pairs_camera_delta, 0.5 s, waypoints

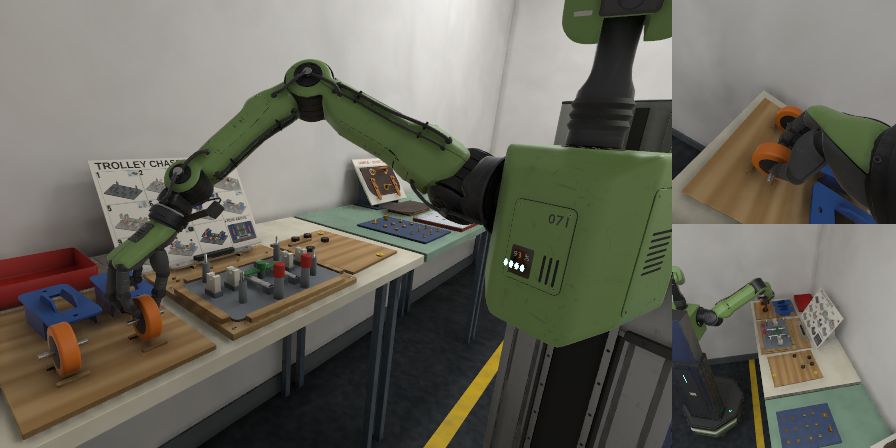R -321 136 610, -3 97 22, -63 16 -76, 17, tips 15 30 124, 23 61 125, 7 61 125, -10 40 62. Base. Camera 383, 6 -96 -26

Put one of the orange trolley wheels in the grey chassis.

position x=+10 y=-82 z=-22 rotation rx=-3.0 ry=-8.1 rz=-4.3 grip=-15 thumb thumb_x=+2 thumb_y=+20 thumb_z=-7 index index_x=-2 index_y=-11 index_z=-4 middle middle_x=-1 middle_y=-10 middle_z=-4 ring ring_x=+0 ring_y=+1 ring_z=-4 | base forward=+0 left=+0 turn_left=+0.0
